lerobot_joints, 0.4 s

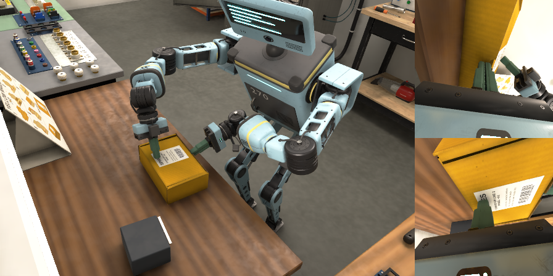R joints 124 22 -87 66 103 -72 -34, 663 -69 893, 11 41 -90, -97 24 -1, 0. L joints 116 18 -105 122 7 -88 11, 532 -16 863, 90 -23 -37, 36 -8 93, 1. Torso joints 317. Base. Camera 1175 648 1688, -57 -53 -63, -71 70 5
{"right_j1.pos": 124.4, "right_j2.pos": 21.6, "right_j3.pos": -87.0, "right_j4.pos": 65.6, "right_j5.pos": 103.2, "right_j6.pos": -72.1, "right_j7.pos": -33.7, "right_grip.pos": 0, "left_j1.pos": 116.1, "left_j2.pos": 18.1, "left_j3.pos": -104.8, "left_j4.pos": 122.0, "left_j5.pos": 6.8, "left_j6.pos": -87.9, "left_j7.pos": 11.3, "left_grip.pos": 1, "t1.pos": 317.0, "forward.pos": 0.0, "left.pos": 0.0, "turn_left.pos": 0.0}

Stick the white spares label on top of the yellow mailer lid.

{"right_j1.pos": 124.8, "right_j2.pos": 26.5, "right_j3.pos": -89.2, "right_j4.pos": 80.9, "right_j5.pos": 101.4, "right_j6.pos": -69.0, "right_j7.pos": -23.4, "right_grip.pos": 0, "left_j1.pos": 115.9, "left_j2.pos": 18.0, "left_j3.pos": -104.9, "left_j4.pos": 121.4, "left_j5.pos": 6.8, "left_j6.pos": -87.3, "left_j7.pos": 11.3, "left_grip.pos": 5, "t1.pos": 317.7, "forward.pos": -0.1, "left.pos": 0.0, "turn_left.pos": 0.0}
